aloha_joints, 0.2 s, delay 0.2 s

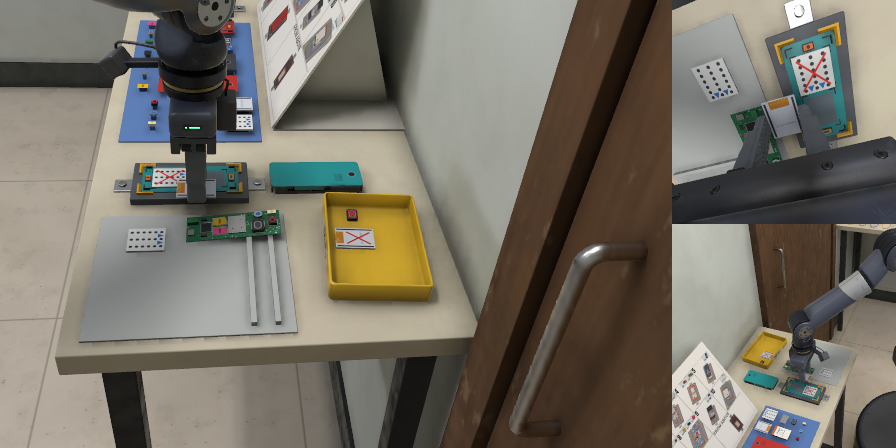R joints 13 41 78 0 62 39, 542 -108 36, -1 0 -100, 79 62 -1, 34. Torso joints 462. Base. Camera 29 -555 531, 69 35 -63, 51 -86 8
[0.221, 0.717, 1.357, -0.001, 1.080, 0.685, 0.31, 0.462, 0.000, 0.000, 0.000]

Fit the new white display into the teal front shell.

[0.175, 0.809, 1.217, -0.001, 1.119, 0.727, 0.25, 0.462, 0.000, 0.000, 0.000]
